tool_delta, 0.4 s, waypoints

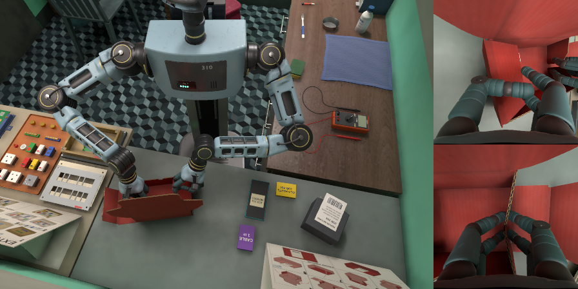R -327 999 301, 3 95 -31, -99 0 -10, 0, tips 18 -5 130, 19 9 131, -19 8 130, -19 -6 129. L -145 966 321, -37 83 -41, -92 -37 9, 0, tips 19 32 131, 19 21 84, -19 -31 131, -19 25 131. Base. Camera 1834, -3 88 47, 100 3 0

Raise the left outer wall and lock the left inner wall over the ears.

R499500505500500500500t500507497i500488495m500484492r500513493 L497499504510501498500t500500500i500500500m500509500r500500500 B500500500
